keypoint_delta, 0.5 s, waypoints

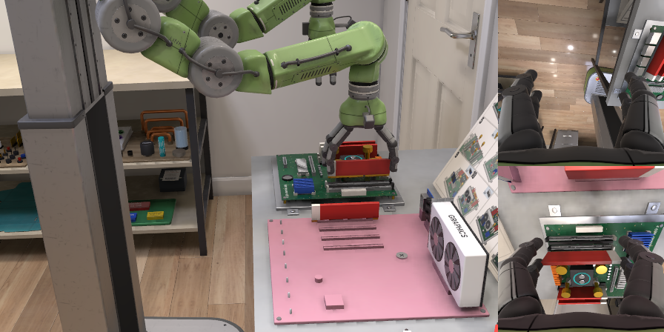R 214 513 1143, 0 100 0, -100 0 -1, 114, tips 18 -65 147, 18 65 147, -18 71 145, -18 -71 145. L 173 420 1534, 0 100 0, 6 0 -100, 126, tips 18 74 147, 18 -74 147, -18 -74 147, -18 74 147. Base. Camera 588, -2 41 91, 100 4 0

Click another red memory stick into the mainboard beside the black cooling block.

R501506500494500501503499501t500500500i500501500m500452503r500548503 L501500500 B500500500
